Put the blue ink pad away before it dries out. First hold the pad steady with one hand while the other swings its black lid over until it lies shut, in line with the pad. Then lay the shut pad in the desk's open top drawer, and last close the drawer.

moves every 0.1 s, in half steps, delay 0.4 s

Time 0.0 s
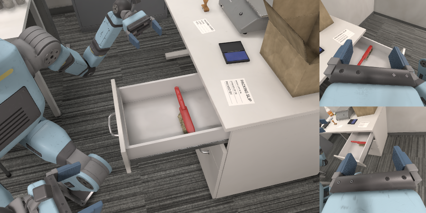C549 R455642312575530559558513419094e362698244 L481654463560527425420512441094e394721505

hold
L515504505500494502500
L539512516501486508500
L563520524502480512500
L580526531502472514500
L587530536503468516500
L590530537503468518500
L592528539503468518500
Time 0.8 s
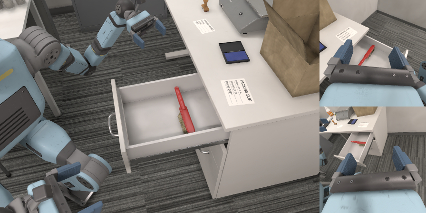C549 R455642312575530559558513419094e362698244 L489656466565531431426508434094e396719508

L592528537505468517500
L590530537505466517500
L590530537503466516500
L588530540503468516500
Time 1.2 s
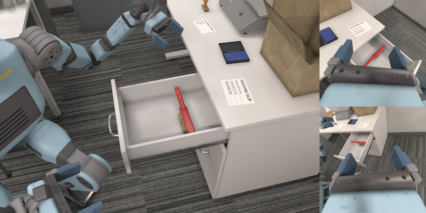C549 R455642312575530559558513419094e362698244 L512663475576543451445501416094e403713513

L588528540505468517500
L588528538505466517500
L588528538503466518497
L588530538503466518500
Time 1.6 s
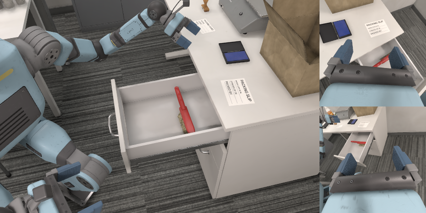C549 R455642312575530559558513419094e362698244 L529669482579552468464498407094e414704517

L588530538503468516500
L587530536503468516500
L587534534505470515500
L582544530504476511500
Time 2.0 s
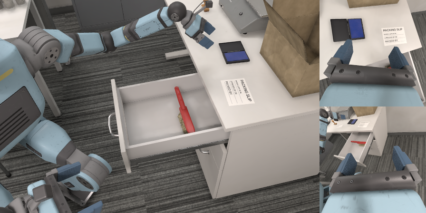C549 R455642312575530559558513419094e362698244 L548676491576564489489497401093e428693520

L573558524501486508500
L557558514501494504500
L540544507500498500500
L520526501
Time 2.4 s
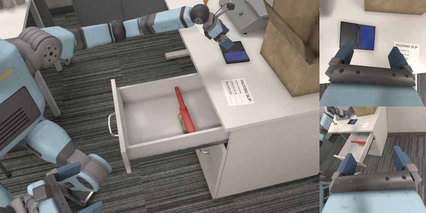C549 R455642312575530559558513419094e362698244 L567684498569572507510500401091e442678519

L510512498
L504506499
hold
hold
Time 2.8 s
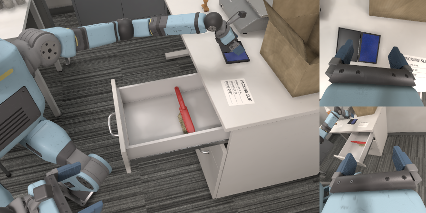C549 R455642312575530559558513419094e362698244 L577694500568573509513500401091e448677516

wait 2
L507520507
L515540514
L514546512
L509536507
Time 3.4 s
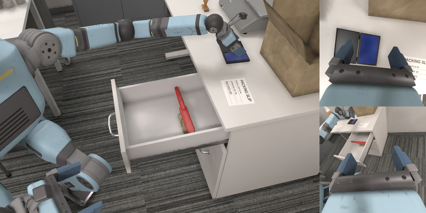C549 R455642312575530559558513419094e362698244 L577695500568573509513500401091e449678515

L503528504
L500526502
L500516500
hold
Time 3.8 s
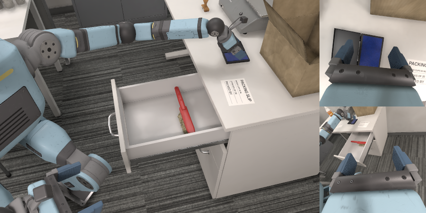C549 R455642312575530559558513419094e362698244 L580702502568573509513500401091e450681513

hold
L500500500500500500481
hold
hold
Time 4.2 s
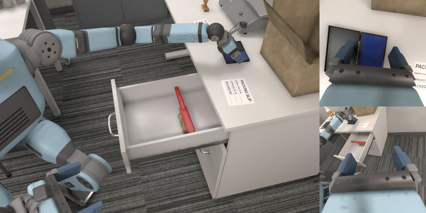C549 R455642312575530559558513419094e362698244 L580707502568573509513500401091e450682512

hold
hold
L500500500500500500496
hold
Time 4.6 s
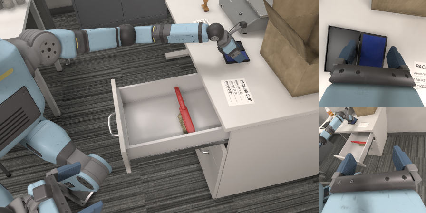C549 R455642312575530559558513419094e362698244 L580707502568573509513500401075e450682512

hold
L500474500
L500450500
L498444500e505482505
L498456500e505488503
L502476500
hold
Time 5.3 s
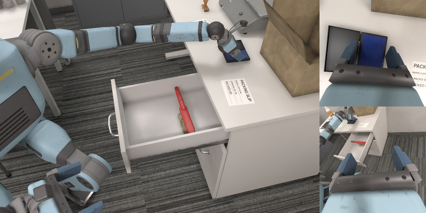C549 R455642312575530559558513419094e362698244 L580701502568573509513500401075e450680513

L500498500
hold
L498500498500502500500
L483494485500510500500
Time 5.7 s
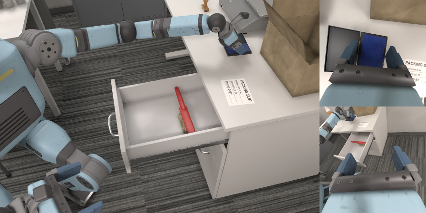C549 R455642312575530559558513419094e362698244 L580695502568573509513500401075e451678513

L468488467500520500500
L453482453500528500500
L443480443500534500500e460508525
L439480440500536500500e460520517
L436480438500536500500
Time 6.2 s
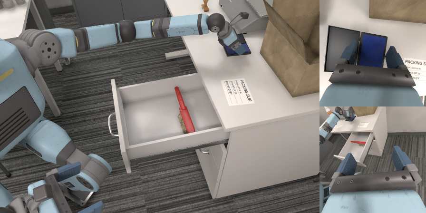C549 R455642312575530559558513419094e362698244 L576694499569573503505500400075e448677516

L436480438500536502500
L437480440498536502500
L437480440498538500500
L434480438500538500500
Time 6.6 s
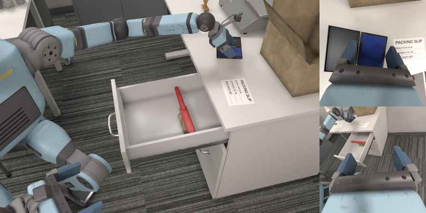C549 R455642312575530559558513419094e362698244 L565690488568573488482500402075e439680521

L436478438500536500500
R501502504 L436478438500536500500
R506512521502494498500 L434480438498538502500
R510524545503488495500 L435480440498538502500
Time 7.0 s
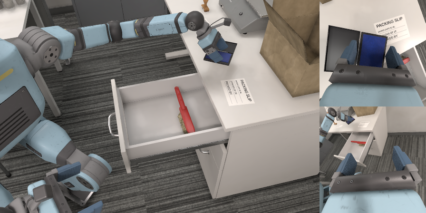C549 R455642312575530559558513419094e362698244 L551686474562573470456500410075e433684522

R516534566505484493500 L435478440500538500500
R518540580507480491500 L435478440500536500500
R519544586507478491500 L435480440500536500500
R521546586507478491497 L435480440498538500500
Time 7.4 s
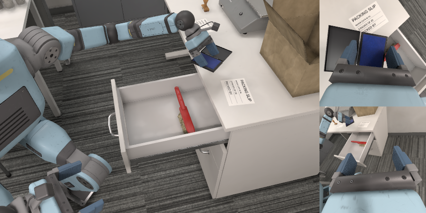C549 R456644316574529561561513421094e363700247 L536681461551573454433500426075e430687522

R519546586506478489500 L433478441498538502500
R519544586506478489500 L433478441500536502500
R519544586507478491500 L433478441500538500500
R519546586507478491500e521526561 L433478441498538500500
